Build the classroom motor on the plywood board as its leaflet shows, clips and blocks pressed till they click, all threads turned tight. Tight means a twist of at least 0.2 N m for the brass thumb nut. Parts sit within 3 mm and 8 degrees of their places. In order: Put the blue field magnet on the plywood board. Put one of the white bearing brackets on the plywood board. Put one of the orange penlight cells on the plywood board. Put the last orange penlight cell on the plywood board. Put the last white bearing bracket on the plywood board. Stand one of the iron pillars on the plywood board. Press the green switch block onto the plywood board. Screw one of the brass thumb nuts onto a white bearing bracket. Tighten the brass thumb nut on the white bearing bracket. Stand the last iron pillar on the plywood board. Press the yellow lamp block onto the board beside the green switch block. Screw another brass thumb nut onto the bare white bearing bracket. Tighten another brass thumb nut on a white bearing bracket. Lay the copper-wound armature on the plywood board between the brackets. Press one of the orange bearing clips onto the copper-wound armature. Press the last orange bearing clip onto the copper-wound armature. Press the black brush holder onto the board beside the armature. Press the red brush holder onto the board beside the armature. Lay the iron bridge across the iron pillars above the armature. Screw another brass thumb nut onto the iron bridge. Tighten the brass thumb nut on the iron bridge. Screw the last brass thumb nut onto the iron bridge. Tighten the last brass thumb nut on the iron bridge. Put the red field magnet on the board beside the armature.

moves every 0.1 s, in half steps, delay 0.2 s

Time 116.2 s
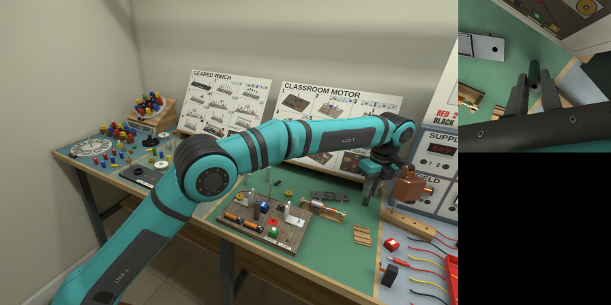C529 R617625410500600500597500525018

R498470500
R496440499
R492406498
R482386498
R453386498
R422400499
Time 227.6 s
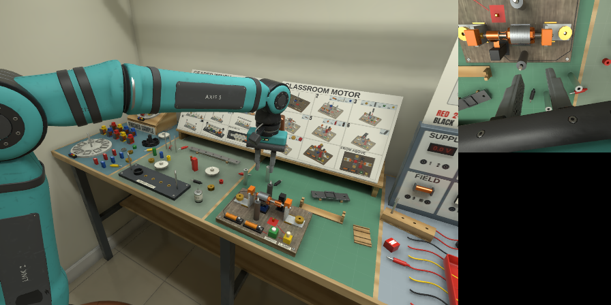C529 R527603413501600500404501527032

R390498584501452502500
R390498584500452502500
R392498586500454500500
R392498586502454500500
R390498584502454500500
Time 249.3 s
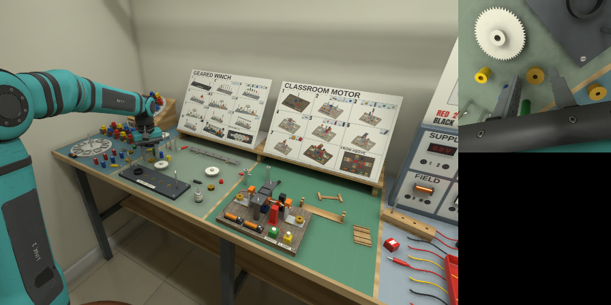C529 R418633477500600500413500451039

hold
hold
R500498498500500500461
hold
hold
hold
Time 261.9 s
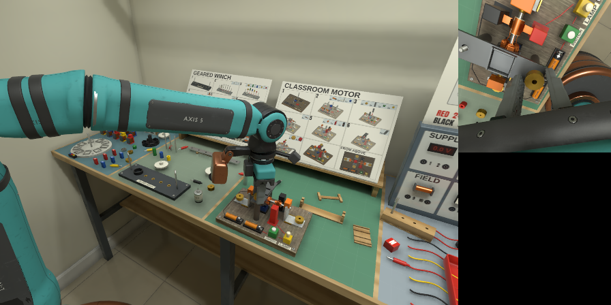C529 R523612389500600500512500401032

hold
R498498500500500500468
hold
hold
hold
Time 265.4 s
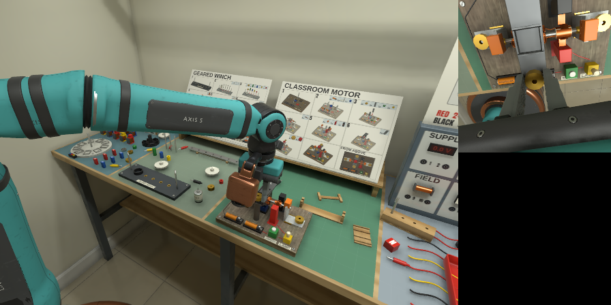C529 R523612389500600500587500450025

hold
hold
R498498500500500500510
R498498500500500500507
R498496500500492500500
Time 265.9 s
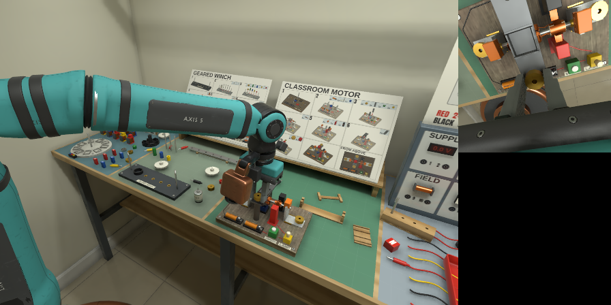C529 R523612389500600500582500443027

R499496498502452500500
R499496498502408500500
R499498498500374500500
R498498500500360498500
R496496499500356498500
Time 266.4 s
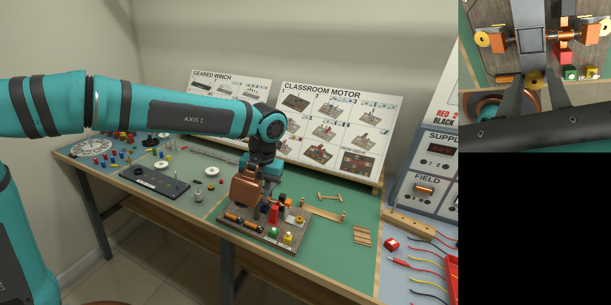C529 R523612389499600500595501470032

R496496499500354498500
R497496497500354500500
R499498498500354500500
R499498498500354500500
R498498500500354498500
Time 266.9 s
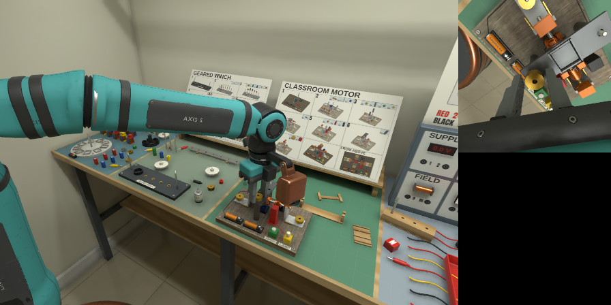C529 R523612389500600499575501567032

R498496500502354499500
R498496500502354499500
R499498498500354500500
R499498498500354500500
R498498500500354500500
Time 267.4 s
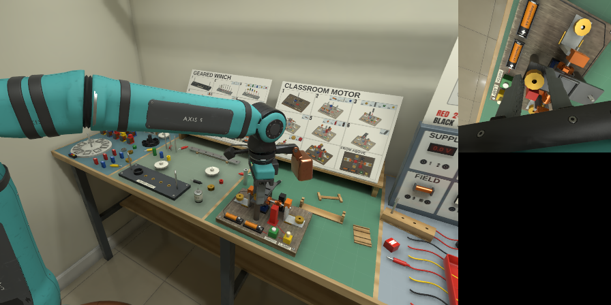C529 R523612389500600500480500598032

R498498500502354500500
R496496499502354500500
R497496497500354500500
R499496498500356500500
R498498500500356500500
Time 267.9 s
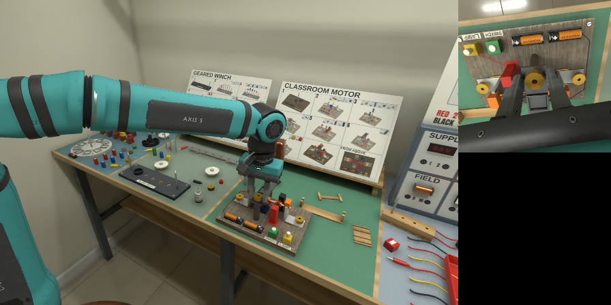C529 R523612389500600500405500531032

R498498500500354500500
R498498500500354500500
R499498498500354500500
R499498498500354502500
R499498498500354502500
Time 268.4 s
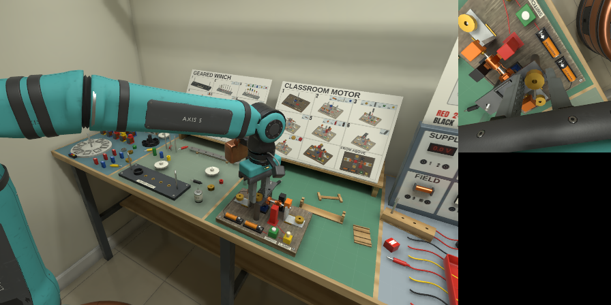C529 R523612389501600500425501434032

R498496500500362500500
R498496500500402500500
R498496500500446500500
hold
hold
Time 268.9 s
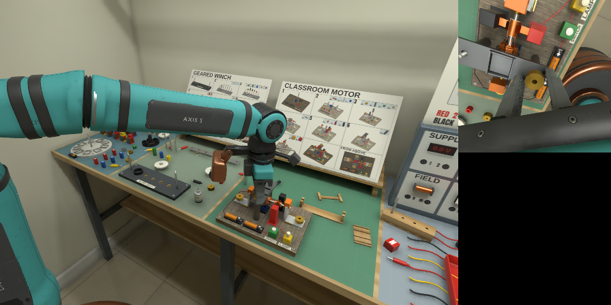C529 R523612389500600500507500400032

hold
hold
R497498497500500500468
hold
hold
hold
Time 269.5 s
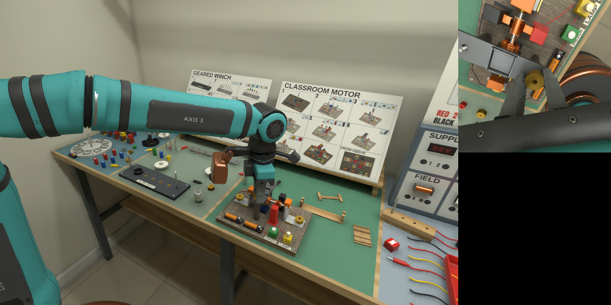C529 R523612389499600500512500401025

R496498499500526500500
R496498499500570500500
R496498499500612500500
R496498499500636500500
R496498499500644500500
R498498500500646500500
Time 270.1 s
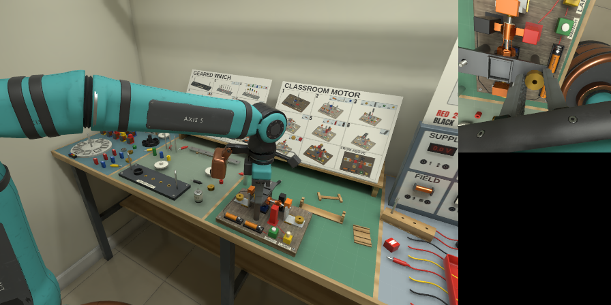C529 R523612389500600500482500402025

R498498500500646500500
R498498500500646500500
R498498500500646500500
R498498500500648500500
R498498500500648500500
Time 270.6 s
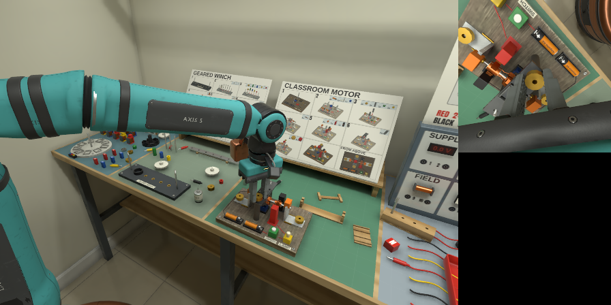C529 R523612389500600500406500465025

R498498500500648500500
R498498500500646500500
R498498500500646500500
R498498500500646500500
R498498500500646500500
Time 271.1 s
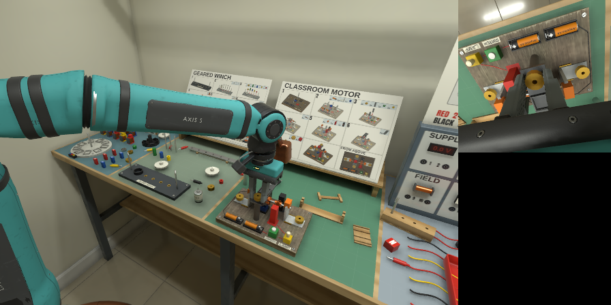C529 R523612389500600500423500564025

R498498500500646500500
R498498500500646500500
R498498500500646500500
R499498498500646500500
R499498498500646500500
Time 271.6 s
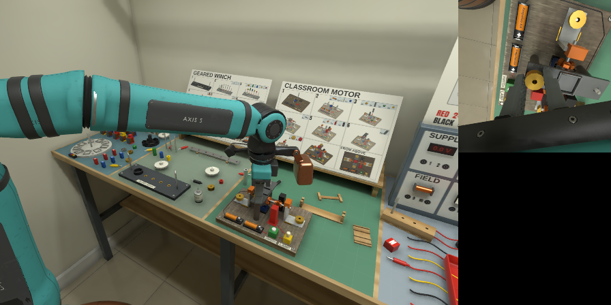C529 R523612389500600500517500599025

R499498498500646500500
R499498498500646500500
R499498498500646500500
R499498498500646500500
R499498498500646500500
